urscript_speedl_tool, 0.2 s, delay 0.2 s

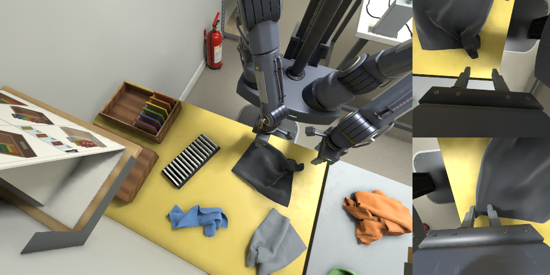R 200 780 339, 0 100 0, -43 0 -90, 29. L 381 694 239, 0 100 1, 43 -1 90, 50. Base. Camera 801, -4 91 42, 100 4 0

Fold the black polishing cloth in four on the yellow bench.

speedl(in_tool([0.004, 0.005, -0.055, 0.00, 0.00, 0.00]), a=5) # right
rq_move(176) # right
speedl(in_tool([0.006, -0.049, 0.003, 0.00, 0.00, 0.00]), a=5) # left
rq_move(139) # left
set_base([0.000, 0.000, 0.00])
